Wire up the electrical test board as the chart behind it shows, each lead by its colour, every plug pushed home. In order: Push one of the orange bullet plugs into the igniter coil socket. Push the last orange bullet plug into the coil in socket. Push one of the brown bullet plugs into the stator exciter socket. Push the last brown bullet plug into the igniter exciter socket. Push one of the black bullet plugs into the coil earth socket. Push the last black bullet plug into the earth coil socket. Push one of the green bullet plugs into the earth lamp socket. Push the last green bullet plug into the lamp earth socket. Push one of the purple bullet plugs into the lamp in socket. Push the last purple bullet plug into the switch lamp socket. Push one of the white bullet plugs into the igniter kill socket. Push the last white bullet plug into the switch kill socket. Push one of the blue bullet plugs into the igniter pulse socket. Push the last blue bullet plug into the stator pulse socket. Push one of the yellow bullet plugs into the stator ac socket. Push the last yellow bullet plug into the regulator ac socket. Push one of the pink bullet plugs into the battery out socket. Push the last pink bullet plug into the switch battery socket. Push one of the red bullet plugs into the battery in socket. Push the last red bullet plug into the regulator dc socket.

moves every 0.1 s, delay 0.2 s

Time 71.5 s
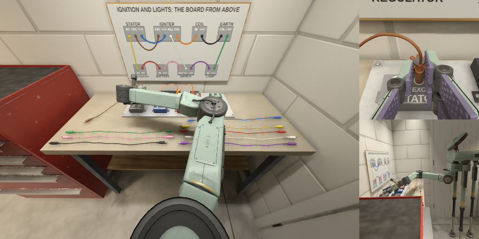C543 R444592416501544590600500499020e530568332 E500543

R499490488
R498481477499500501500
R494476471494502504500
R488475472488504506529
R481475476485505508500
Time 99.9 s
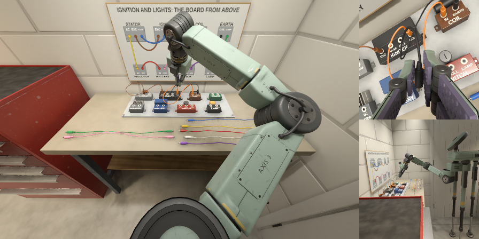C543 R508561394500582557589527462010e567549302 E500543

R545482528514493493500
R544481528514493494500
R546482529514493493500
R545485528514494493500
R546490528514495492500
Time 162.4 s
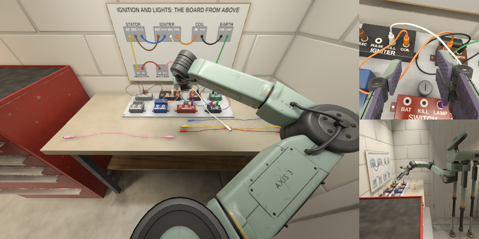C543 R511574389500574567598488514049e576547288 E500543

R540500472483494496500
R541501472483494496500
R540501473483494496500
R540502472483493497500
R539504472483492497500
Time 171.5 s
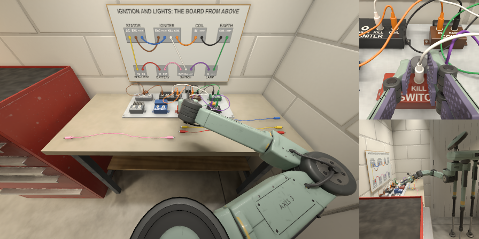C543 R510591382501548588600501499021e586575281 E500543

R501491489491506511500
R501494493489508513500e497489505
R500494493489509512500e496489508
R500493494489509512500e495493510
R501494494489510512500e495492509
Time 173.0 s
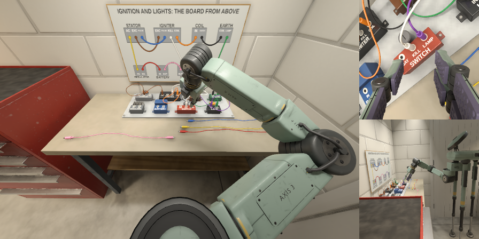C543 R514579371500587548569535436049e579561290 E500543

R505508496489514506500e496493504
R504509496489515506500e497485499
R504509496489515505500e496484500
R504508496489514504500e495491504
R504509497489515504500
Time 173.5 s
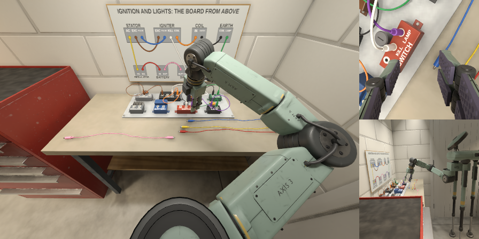C543 R516584368500596529545526415050e577556291 E500543

R503509497489515503500
R503509496490515502500e494485502
R503508497490515502500e493480500
R504509496490515502500e494490504
R504510497490514501500
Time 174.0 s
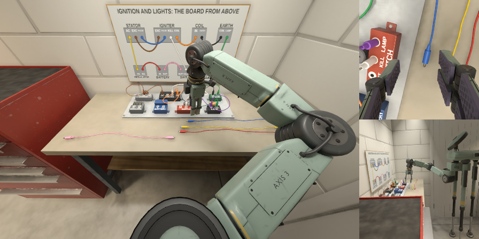C543 R518589366500600507515507401050e574550294 E500543

R503506498494508500500
R501502499
R500500500500500500500
hold
R500502500500500500469e499505500
R500513500
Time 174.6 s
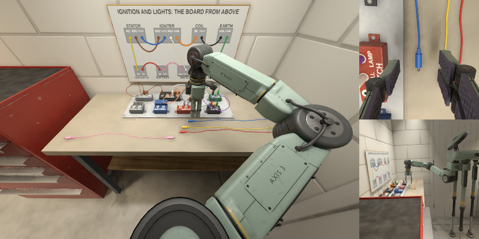C543 R519591366500600500505500400050e573550296 E500543

R500524501
R500528501
R500527500
R500520500
R500514499
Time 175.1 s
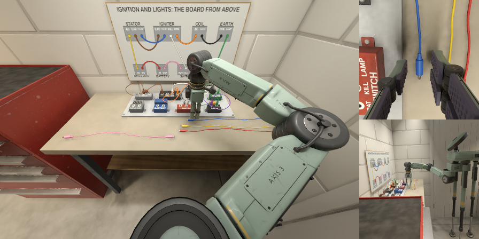C543 R519601366500600500505500400018e574554296 E500543

R500507499
R500502500
hold
R500500500500500500481
hold
hold
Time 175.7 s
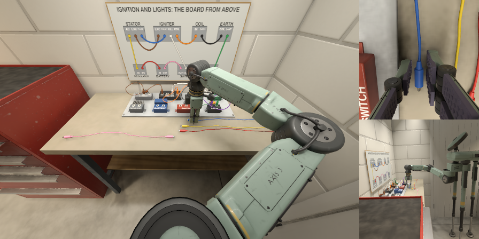C543 R519605366500600500505500400019e575556296 E500543

hold
hold
hold
hold
hold
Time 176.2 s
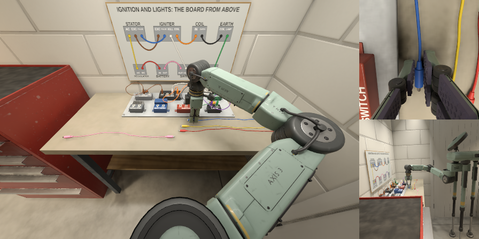C543 R519605366500600500505500400011e575556296 E500543

hold
hold
R500486500
R499472500501499500500
R495459498505494500500
R489454494508490500500e498482492
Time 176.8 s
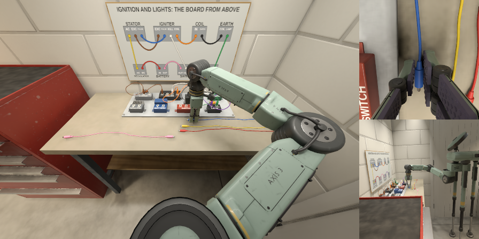C543 R519601366500600500505500400010e574553295 E500543

R477459486510487499500e499485492
R465470480511486498500e498488495
R457484476512486497500
R453494473512485497500
R451499472512485497500
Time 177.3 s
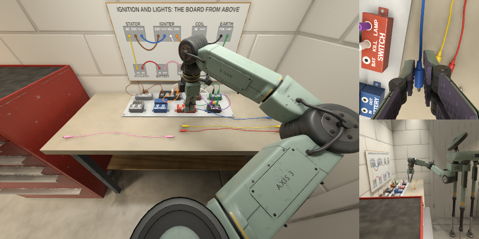C543 R505580358501598520528519406010e573545292 E500543

R452500472512486497500
R452500473511486496500e485496518
R452499472511486495500e479499528
R451499472512486494500e472492529
R451499474512487493500e463490533
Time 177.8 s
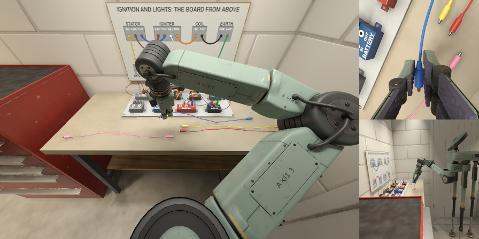C543 R482580344501592540551534421010e566541299 E500543

R452498484512487493500e456489533
R455497498512487492500e454495534
R475495522512488492500e474503521
R496495544512488491500e500508506
R513494554512489491500
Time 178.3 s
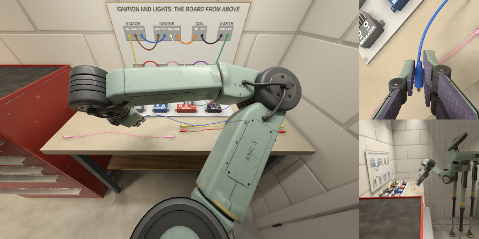C543 R457578337501580560573540445010e545537314 E500543

R518494554512489491500e521512492
R520494554513490490500e520523498
R521495553513491489500e518523498
R521496554513491488500
R521494555513491487500
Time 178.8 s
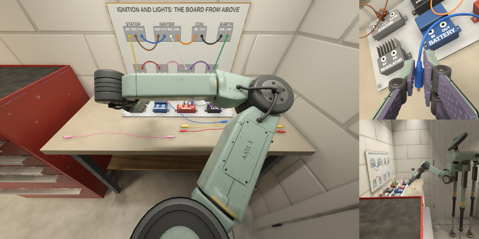C543 R464575367500563577590534472010e554545313 E500543

R521494554513492487500
R521495553513493488500
R522495555513493487500
R521496553513493487500e506504497
R520504550512495488500e503507501
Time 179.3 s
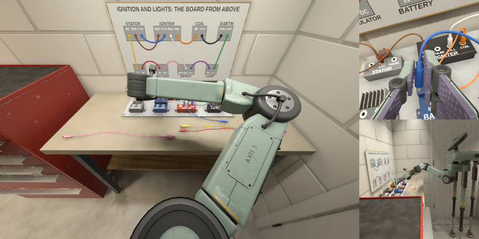C543 R473573393501546589598517490010e559548310 E500543

R519513545510496489506e501514505
R514524534507497493500e500519507
R509529521503499497500
R505528511
R503523506
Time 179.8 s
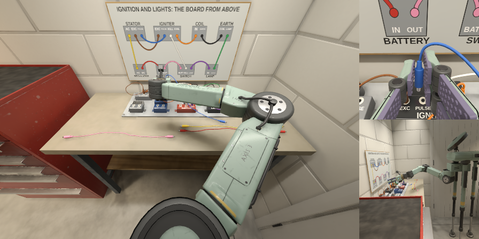C543 R480579416500530596600500500011e559555313 E500543

R502513502
hold
hold
hold
hold
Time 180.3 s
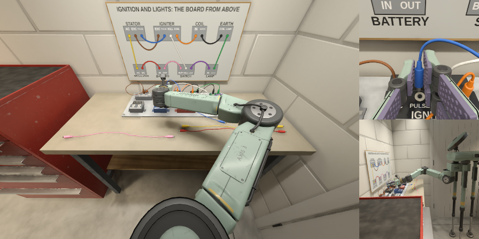C543 R481587418500529596600500500011e559560314 E500543

hold
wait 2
R501505500
R501510500
R501510500
R500506500
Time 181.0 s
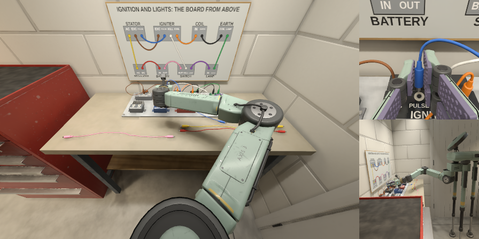C543 R482588418500530596600500500011e559561315 E500543

R500503499497500500500e498494500
R500502498493500500500
R500501495490500500500
R500501494488500500490
R500502495491500500500
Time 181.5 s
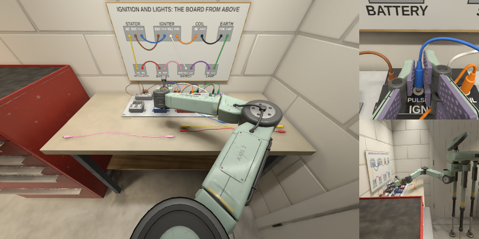C543 R482590418500535594600500500011e559558314 E500543

R499504497
R499507499
R499511499
R500513500
R500516500
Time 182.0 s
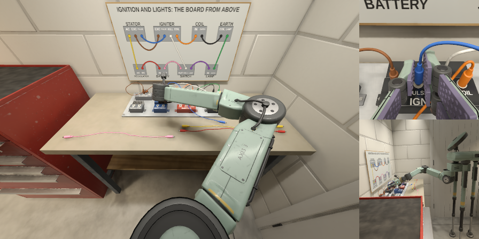C543 R482590417501543590600500499010e558556314 E500543

R500516500
hold
hold
R500506500
R500501500497500500510e500493498
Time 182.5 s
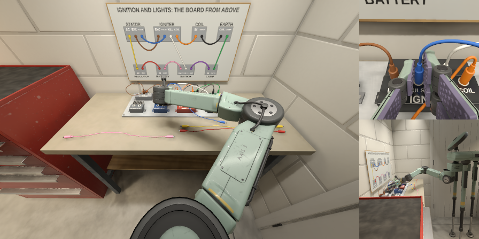C543 R482592417500541591600500500010e558558315 E500543

R500500500
hold
hold
R500498498
R501489487
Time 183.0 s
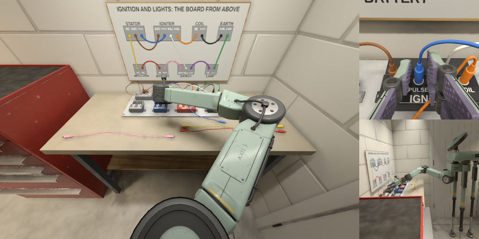C543 R482592416501544590600500500021e558556314 E500543

R503480476499499499500
R507474471494498496500
R512474472488496492540e511482481
R519475476486494489540e514497484
R525479480485492489540e515498483
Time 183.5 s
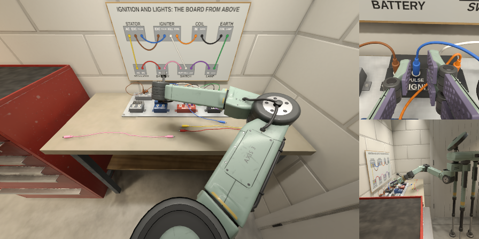C543 R484583406501549587600496502021e562548307 E500543

R530484482485492490540e514491479
R532488481486492491535e512489478
R533493481485491491500
R534496480485490491500
R535499480485490492500
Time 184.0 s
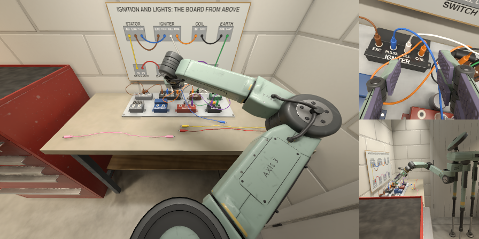C543 R499574395500570572596480519057e570545296 E500543

R535501480485490492500
R535501480485490493500
R534501481486490493500
R535501480486489494500
R535501480485489495500
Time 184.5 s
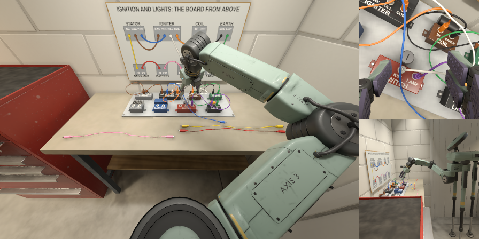C543 R517573385500586550587475543070e575544287 E500543

R535501480485489495500
R534502480486488495500
R534505480486488496500
R534507481485488497500e502499495
R533511481485487497500e502500496
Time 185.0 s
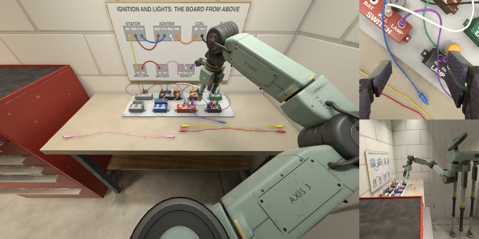C543 R536574374500596526572482567070e578545283 E500543

R531514482486488498500e503504497
R527517484489491499500
R522517488492493499500
R513510493495496499500
R504503498
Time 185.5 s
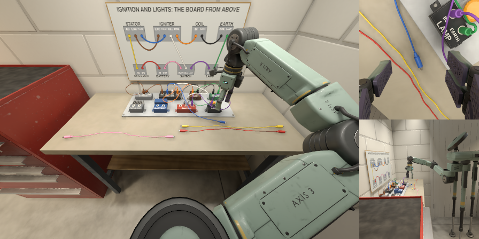C543 R552581364500600503556498583070e580548280 E500543

hold
hold
hold
hold
hold
R499501500
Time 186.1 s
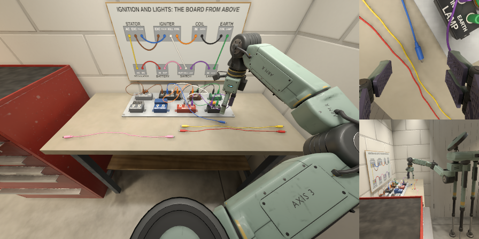C543 R555583363500600500554500584070e580548281 E500543

hold
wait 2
R499512500500494500460
R498525500500488500460
R498532500500485500460e506514496
R498531499500485500461e504505494
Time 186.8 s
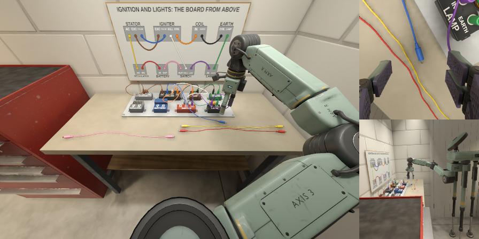C543 R554587363500600500549500587068e581551281 E500543

R498527499500487501500e503503495
R499523500500491501500
R500518500500495500500
R500512500
R500506500
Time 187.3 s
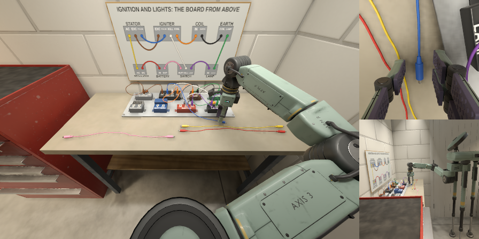C543 R553603363500600499528501596026e583555279 E500543

R500502500
hold
R500500500500500500474
hold
hold
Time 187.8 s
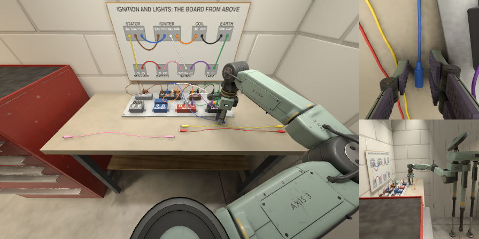C543 R553604363500600500528500596026e583556279 E500543

hold
hold
hold
hold
hold
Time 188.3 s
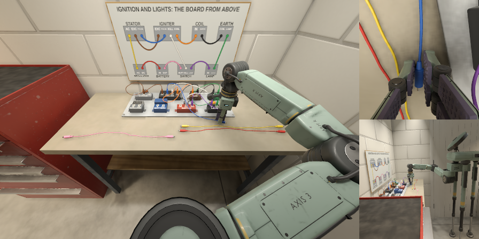C543 R553604363500600500528500596011e583556279 E500543

hold
hold
R498487501501500500500
R496472503502501500500
R492459506505505500500
R487454509508509501500
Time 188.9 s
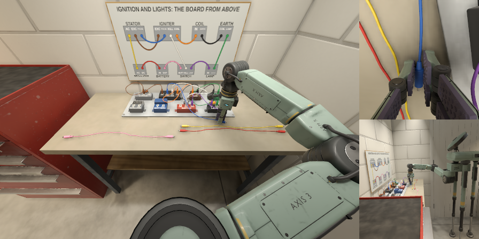C543 R552598363500600501528499596010e582553279 E500543

R479455514511512501500
R470459519513513501500
R462469524514513502500
R457476526514513503500e490499520
R455480528513513504500e490503523
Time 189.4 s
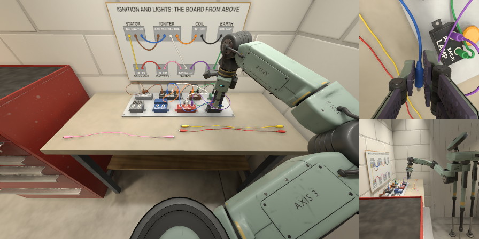C543 R541577371501598519546483587010e577542281 E500543

R455483528513512505500e488504526
R454482528514512505500e486504527
R455483528514512506500e484502526
R454482528514512506500e481505529
R453482528514512507500e479503529
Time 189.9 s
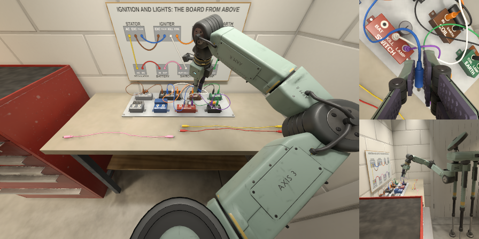C543 R517567385500591542566468568010e570543295 E500543

R454483527514511507500e477499526
R456482527514511508500e475504528
R455482528514511509500e472505528
R455483528514510509500e471499524
R455482527514509509500
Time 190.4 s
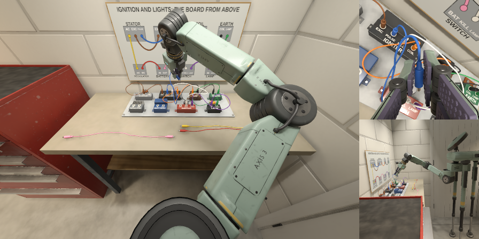C543 R489556402500576565585466540010e556545311 E500543

R454482527514509510500
R453485528514509510500e466490515
R454489527514508510500
R455501525515507511500
R460516522515507511500
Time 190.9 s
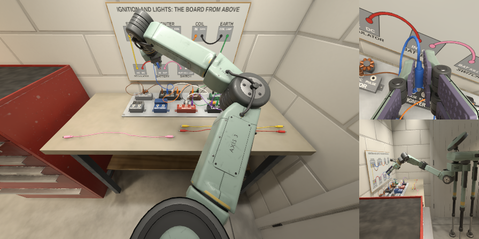C543 R464548417500558582595475517010e537541322 E500543

R475535514514506512500
R490549504514506512500
R500555497513505511500
R500552494510503510507
R500546492506502507500
